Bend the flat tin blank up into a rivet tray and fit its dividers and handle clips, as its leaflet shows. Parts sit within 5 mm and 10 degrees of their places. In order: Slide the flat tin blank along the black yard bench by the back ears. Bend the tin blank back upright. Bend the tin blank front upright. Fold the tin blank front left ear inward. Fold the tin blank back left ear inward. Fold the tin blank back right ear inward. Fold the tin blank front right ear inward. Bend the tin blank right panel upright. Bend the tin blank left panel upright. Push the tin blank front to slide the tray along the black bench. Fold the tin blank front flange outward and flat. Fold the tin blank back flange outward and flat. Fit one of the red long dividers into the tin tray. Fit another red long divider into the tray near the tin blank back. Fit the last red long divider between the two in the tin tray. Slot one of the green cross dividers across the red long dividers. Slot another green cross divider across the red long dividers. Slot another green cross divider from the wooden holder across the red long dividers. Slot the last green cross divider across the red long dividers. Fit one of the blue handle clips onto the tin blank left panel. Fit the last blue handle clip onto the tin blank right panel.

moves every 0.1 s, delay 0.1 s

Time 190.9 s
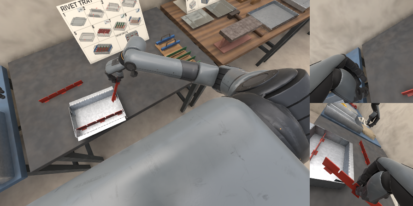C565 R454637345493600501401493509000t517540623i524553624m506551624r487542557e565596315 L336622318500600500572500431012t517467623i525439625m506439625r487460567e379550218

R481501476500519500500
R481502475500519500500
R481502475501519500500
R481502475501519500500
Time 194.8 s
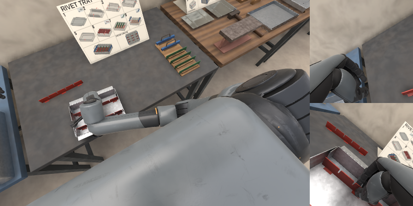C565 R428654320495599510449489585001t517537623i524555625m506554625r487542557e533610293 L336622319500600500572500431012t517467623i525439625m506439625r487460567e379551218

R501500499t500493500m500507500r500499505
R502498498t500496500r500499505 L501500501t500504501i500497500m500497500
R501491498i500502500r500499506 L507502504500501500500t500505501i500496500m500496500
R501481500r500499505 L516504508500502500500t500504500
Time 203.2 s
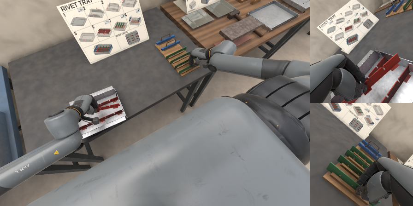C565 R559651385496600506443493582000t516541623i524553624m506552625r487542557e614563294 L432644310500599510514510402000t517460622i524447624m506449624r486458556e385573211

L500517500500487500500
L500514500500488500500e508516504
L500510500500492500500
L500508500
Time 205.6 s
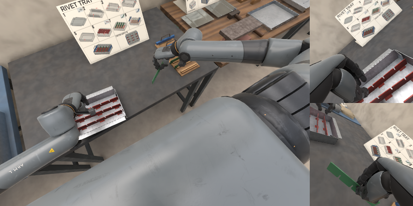C565 R506636364493600502404493528000t516541623i524553624m506552624r487542557e602563313 L419634310498600508539509408012t516468623i525439625m506439625r487460566e382565207

R454501473500483500500 L445492497499492499500e494473486
R455502473500483501500 L445492496499491500500
R456502472500483501500 L446492496498491500500
R457502470500483500500 L446491495498492499500
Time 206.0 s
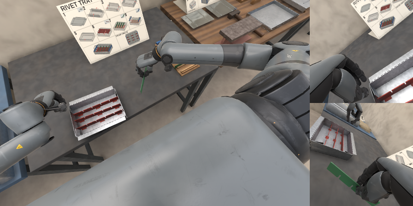C565 R486637353493600500400493502000t516541623i524553624m506552624r487542557e591572320 L395630308498600506550506414012t516468623i525439625m506439625r487460567e381555202

R457502469500483500500 L445491494498492499500
R457501469500484501500 L446492494498491500500
R458501468499484501500 L447492493498491500500e499485498
R459501467500484500500 L447491493499491500500e499486499
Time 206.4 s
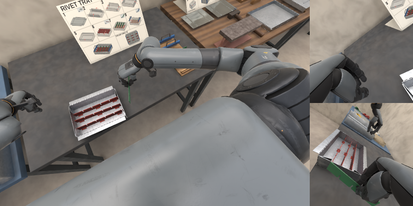C565 R467638339493600498403493477000t516541623i524553624m506552624r487542557e575580325 L372627305499600503561503421012t516468623i525439625m506439625r487460567e380547199

R461502467500484500500 L446491492499491500500e499490501
R463502468500485500500 L450492491498492499500e499493502
R471501474500488501500 L460493493498494500500e499496503
R481500483500493501500 L474496496499496500500e500497502
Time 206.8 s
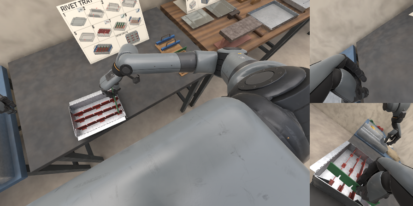C565 R450639325494600496411493455000t516541623i524553624m506552624r487542557e559584328 L349623302500600500570500429012t516468623i525439625m506439625r487460567e380544200

R491500492500497500500 L488497498
R498499498500499500500 L498498499500499501500
hold
hold
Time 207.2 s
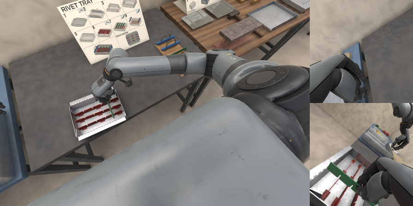C565 R446640322495600496413493451000t516541623i524553624m506552624r487542557e556585328 L344623301500600500572500431012t516468623i525439625m506439625r487460567e380544200

R501506502499500502500
R502512504498499502500
R502515503498499501500t506534481i498480489m500481488r500501499 L500500500
R500515501
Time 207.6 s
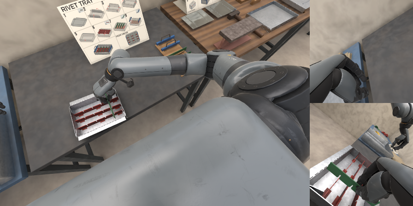C565 R447643323493600494414491451000t516541623i524553624m506552624r487542557e557586327 L344623301500600500572500431012t516468623i525439625m506439625r487460567e380544200

R500513499
R500509499
R500508500
R500508501
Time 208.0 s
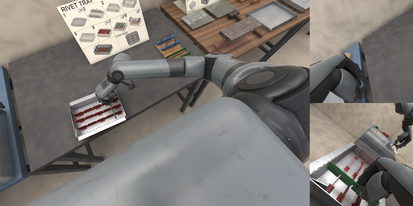C565 R447648323493600494414490450000t516541623i524553624m506552624r486543556e556588326 L344623301500600500572500431012t516468623i525439625m506439625r487460567e380544200

R500507500
R500507500
R500507500
R500506500
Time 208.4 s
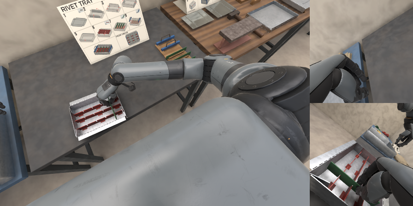C565 R447652323493600494414491451000t516541623i524553624m506552624r486543556e555589325 L344623301500600500572500431012t516468623i525439625m506439625r487460567e380544200

R500505500
R500505500
R500505500
R501505500
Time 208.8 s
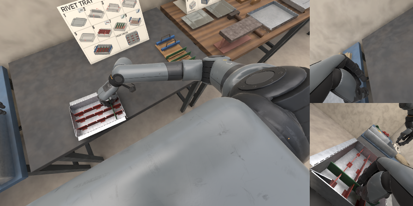C565 R447654323493600494414490450000t516541623i524553624m506552624r486543556e555589325 L344623301500600500572500431012t516468623i525439625m506439625r487460567e380544200

hold
R501503500
hold
hold
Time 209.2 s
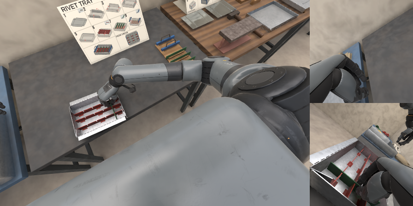C565 R447655323492600494414490450000t516541623i524553624m506552624r486543556e554590325 L344623301500600500572500431012t516468623i525439625m506439625r487460567e380544200

R501502500t505526487i499485493m500486491
R501501500t502509497i500495498m500495498
Rt500499500i500501500m500501500
Rt500499500i500501500m500501500
